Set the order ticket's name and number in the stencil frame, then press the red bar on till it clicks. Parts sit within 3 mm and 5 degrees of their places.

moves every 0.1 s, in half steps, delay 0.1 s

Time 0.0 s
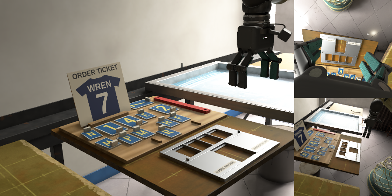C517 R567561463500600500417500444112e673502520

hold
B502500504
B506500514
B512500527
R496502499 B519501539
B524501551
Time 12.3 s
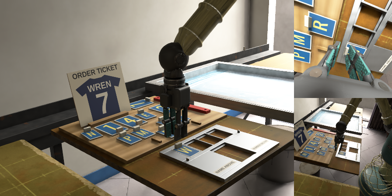C517 R516602495499600500569501427027e606469521

R463482600499500498500
R465494601
R471502581
R482500554
R492500526
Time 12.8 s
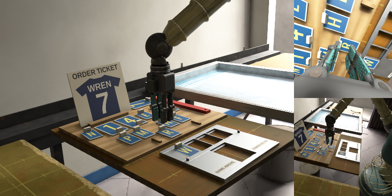C517 R507600518500600499568499427027e607477533

R496498508
hold
hold
R500500500
hold
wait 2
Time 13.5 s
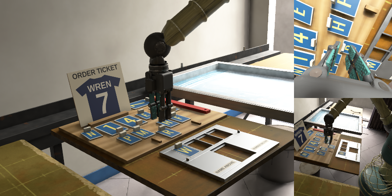C517 R507600520500600500569500427027e607477533

R499506498
R499516498
R501532497
R501542496
R499536496
R499522498
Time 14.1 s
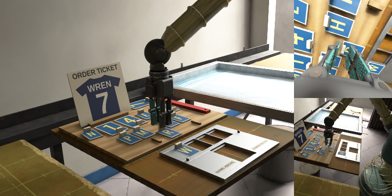C517 R507607519500600500569500427027e603480533

R502508499
hold
hold
R500500500500502500473
hold
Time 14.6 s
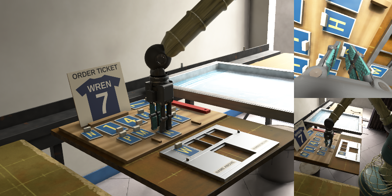C517 R507609519500600500568500427026e603481533

hold
hold
hold
R499492498
R501482497
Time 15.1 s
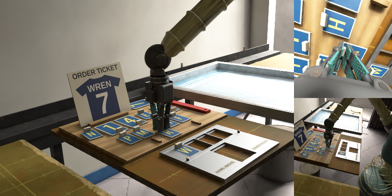C517 R507609519500600500568500427009e603480533

R504466494
R511452488501500497500
R528456470501498496500e522464476
R546472447501498491500e520462470
R564486431503500489500e517462467
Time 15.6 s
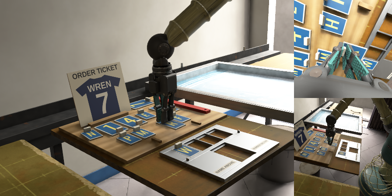C517 R513599512503600501568498427009e608473529

R570498425503500489500e514464464
R565514433501500489500e502476468
R548528447499500490500
R528538468
R511540488
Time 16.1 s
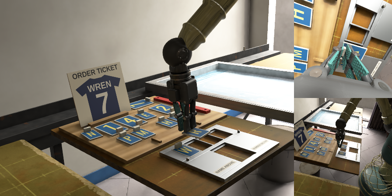C517 R528604497511599502568494427009e608467521

R505524496
R501508497
R500500500
hold
hold
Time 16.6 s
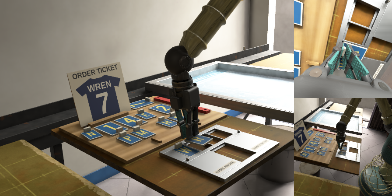C517 R528608497511599501568493427009e607469521

hold
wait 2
R499504498502500499500
R499508496
R499510498
R498508501
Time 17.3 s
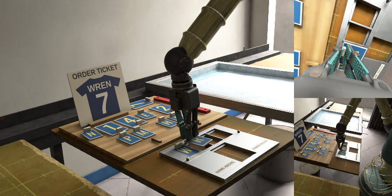C517 R528609496511599502568494427009e605469520

R496506501
R494504500501500502500
R497504499500500506500
R502506499499500511500
R504506501499500515500
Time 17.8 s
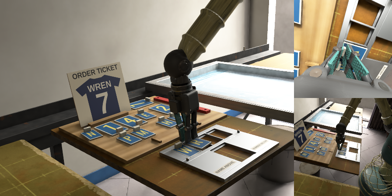C517 R527610497508600502568496427009e606469520

R504504501497500516500
R504502501
R502502499
R499500498500500500500
hold
